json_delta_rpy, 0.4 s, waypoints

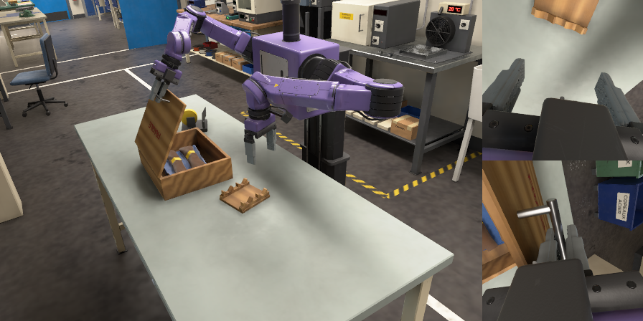R 557 -103 1198, 57 3 -82, 82 1 57, 14. L 346 280 1081, 0 0 -100, -91 -41 0, 94. Base. Camera 840 1217 1644, -36 -80 -48, -89 45 -8

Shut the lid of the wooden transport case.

{"right": {"position": {"x": -48.5, "y": -0.8, "z": -23.2}, "rotation": {"roll": -0.4, "pitch": -8.1, "yaw": -0.4}}, "left": {"position": {"x": -0.3, "y": 0.2, "z": 0.0}}}
